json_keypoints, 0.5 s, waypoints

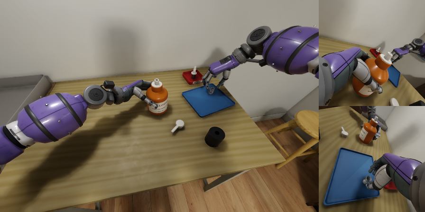R 555 -377 48, 0 0 -100, 34 94 0, 31, tips 15 24 125, 24 69 126, 6 70 125, -10 40 66. L 536 -103 68, -36 -84 -40, -92 40 -1, 79, tips 16 6 125, 22 -87 126, 5 -88 126, -12 -87 122. Base. Head -15 48. Camera 183 -20 410, 64 -17 -74, -26 -97 0
{"right": {"points": [554.9, -377.0, 168.2, 546.4, -400.6, 48.1, 563.7, -352.4, 48.3], "thumb": [15.0, 23.5, 124.5], "index": [23.7, 69.3, 125.7], "middle": [5.8, 70.2, 125.2], "ring": [-10.1, 40.2, 65.8]}, "left": {"points": [579.2, -2.6, 116.4, 490.6, -83.8, 67.6, 581.1, -123.1, 68.3], "thumb": [15.7, 6.4, 124.6], "index": [21.5, -86.7, 126.0], "middle": [4.7, -87.6, 125.7], "ring": [-11.6, -87.3, 122.0]}, "base": [0.0, 0.0, 0.000], "head": [-0.261, 0.841]}

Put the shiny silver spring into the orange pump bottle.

{"right": {"points": [554.6, -376.6, 151.1, 549.2, -391.3, 31.1, 560.1, -360.9, 31.2], "thumb": [15.1, 32.7, 124.6], "index": [23.7, 57.0, 125.8], "middle": [5.8, 60.3, 125.2], "ring": [-10.1, 40.2, 65.9]}, "left": {"points": [579.2, -2.8, 113.2, 496.8, -86.6, 64.7, 573.7, -120.1, 64.5], "thumb": [15.4, -20.4, 127.6], "index": [20.0, -66.7, 124.6], "middle": [4.2, -77.5, 124.0], "ring": [-11.9, -83.0, 121.8]}}
